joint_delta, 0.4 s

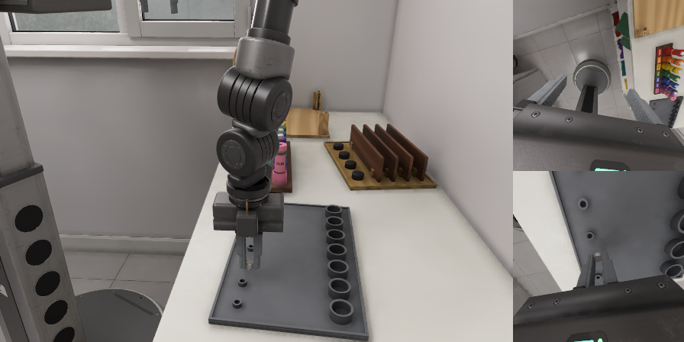R joints -4 85 -106 95 20 -9 60, -21 -617 50, 0 0 -100, 47 -88 0, 13. L joints 133 -8 -134 106 -32 29 -157, 457 10 418, 0 0 -100, 0 -100 0, 110. Torso joints 909. Camera -478 -911 473, 77 47 -42, 52 -85 0

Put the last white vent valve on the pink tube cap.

R587577597639315437513487 L500500501500500500501500
